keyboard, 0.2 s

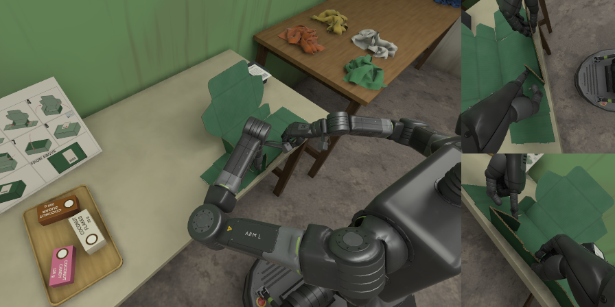R 308 811 672, -10 99 5, -91 -11 40, 0, tips 17 42 124, 21 55 126, 2 50 124, -12 46 121, -27 50 109. L 145 798 520, -17 87 -47, -30 -50 -81, 0, tips 38 -83 86, 32 -151 85, 5 -41 64, -10 -38 58, -21 -38 55. Base. Camera 1644, 8 79 61, 100 -10 0

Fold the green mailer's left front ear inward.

L> index -5 3 6
